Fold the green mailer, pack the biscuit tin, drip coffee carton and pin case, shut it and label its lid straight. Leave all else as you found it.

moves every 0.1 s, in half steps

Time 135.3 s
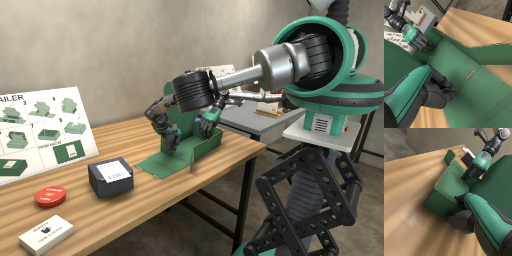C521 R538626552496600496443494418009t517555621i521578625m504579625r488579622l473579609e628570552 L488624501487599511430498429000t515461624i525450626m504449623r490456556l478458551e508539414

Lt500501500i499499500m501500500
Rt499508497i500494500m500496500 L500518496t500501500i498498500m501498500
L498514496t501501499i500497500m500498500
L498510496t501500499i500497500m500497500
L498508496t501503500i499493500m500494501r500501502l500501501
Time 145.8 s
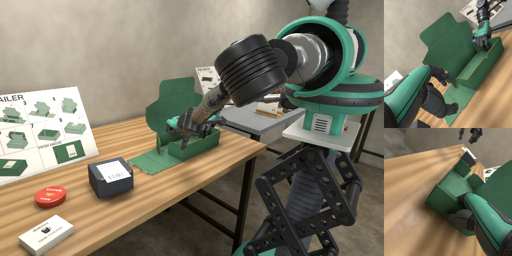C521 R536627553496600495442494419002t518558621i521576625m504575625r487574621l473574609e626569552 L499597468488592536530538413050t515486624i524421625m507421625r490460566l479461560e530515361

L524508426494472497500
L522510424492472497500
L513506453494484497500
hold
hold
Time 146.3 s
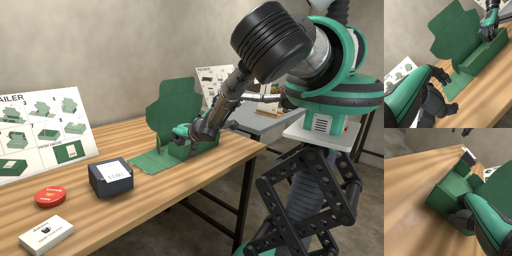C521 R536627553496600495442493419002t518558621i521576625m504575625r487574621l472574609e626569552 L504599453483594530545534418050t515486624i524421625m507421625r490460566l479461560e535504358

L496502504500500500500
hold
L498502502
hold
hold
Lt503499500i500497500
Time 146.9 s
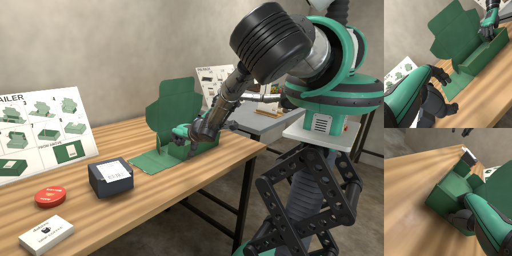C521 R536627553496600495442494419002t518558621i521576625m504575625r487574621l472574609e626569552 L504599453483594530545535418050t515486624i524421625m507421625r490460566l479461560e535505358

Lt527485499i501484499m500490502r500500502l500500501
Lt549462487i502464493m499467501r498493531l500500513
Lt551441470i502449481m499445491r494454554l493483538
Lt525431456i502455476m498445482r490410539l483441539
Lt494442458m498464482r491406506l478420513
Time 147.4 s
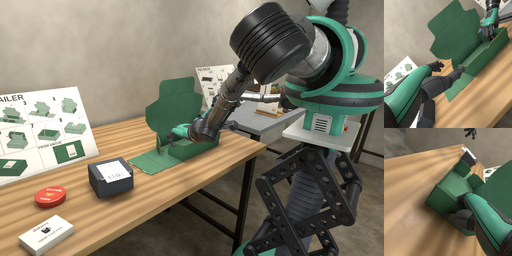C521 R536627553496600495442494419002t518558621i521576625m504575625r487574621l472574609e626569552 L504599453483594530545535418041t575420590i526366606m505362616r482398622l468428604e535505358

Lt482465475i501487488m499484489r499436478l485434490
Lt488487492i500494494m499490491l496468483
Lt494496499m500493492r502491491l502490491
Lt497499501m500495494
L500502504t497499500
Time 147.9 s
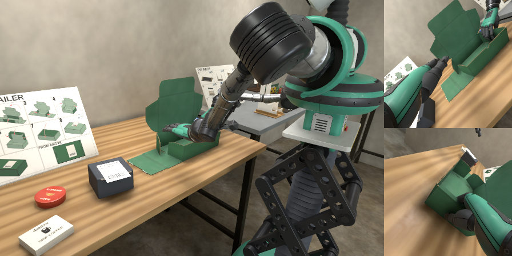C521 R536627553496600495442494419002t518558621i521576625m504575625r487574621l472574609e626569552 L504599453483594530545535418030t556397575i527357597m504347603r482355598l460378586e535505358

L501508508498502498500
L507512513496506498500
L508518515494510497500t500500499
L514522520494512497500e483516510
L518526524496512498500e478520514
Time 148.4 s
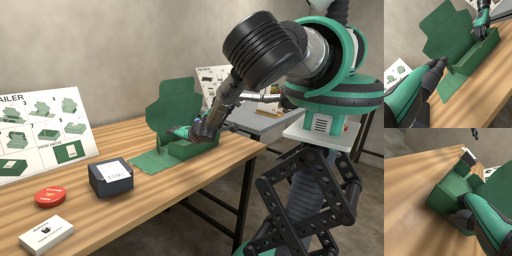C521 R536627553496600495442494419002t518558621i521576625m504575625r487574621l472574609e626569552 L507603456487595528540531414029t555396574i526357597m504347602r482355598l461377585e533508360

L523528527496514496500
L525530531497514494500
L527530533499514494500
L527530531501514494500
L527528529503514494500
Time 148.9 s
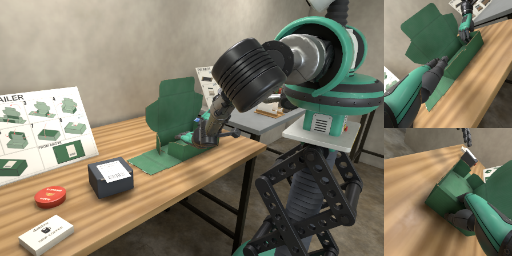C521 R536627553496600495442494419002t518558621i521576625m504575625r487574621l472574609e626570552 L514611463495596528530528409029t555396574i526357597m504347602r482355598l461377585e529518362

L525526527505512492500e508552501
L520526520507508493500e519554494
L515526514507504493500e532558487
L506526505509500495500e540556484
L496520496508496497500e542544484
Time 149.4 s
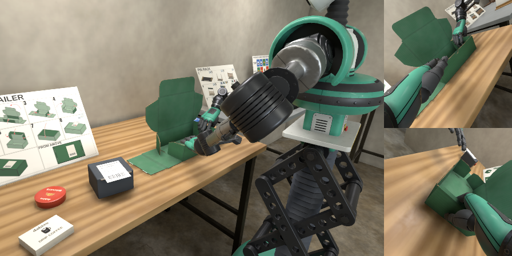C521 R536627553496600495442493419002t518558621i521576625m504575625r487574621l472574609e626569552 L519617466501594534528532410029t555396574i526357597m504347602r482355598l461377585e534531361

L490522481508492499500
L483520468506490501500
L476520457504488502500
L471518449502486504500e555512478
L468516440501484506500e553502478
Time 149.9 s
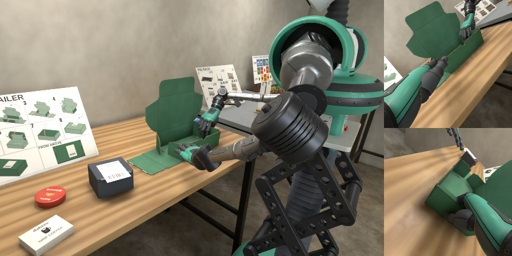C521 R536627553496600495442493419002t518558621i521576625m504575625r487574621l472574609e626569552 L514621456496592538536537414029t555396574i526357597m504347602r482355598l461377585e548537355

L469516434499484508500
L469514432497484510500
L473512435495486508500
L476508441495488508500e530486487
L479504451495490508500e519484490
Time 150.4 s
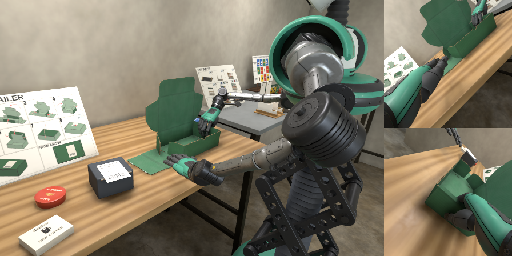C521 R536627553496600495442493419002t518558621i521576625m504575625r487574621l472574609e626569552 L507624439485592535544538419029t555396574i526357597m504347602r482355598l461377585e559535350

L482504462495492506500e519490492
L488502477496496504500
L493502489
hold
hold
L500504502
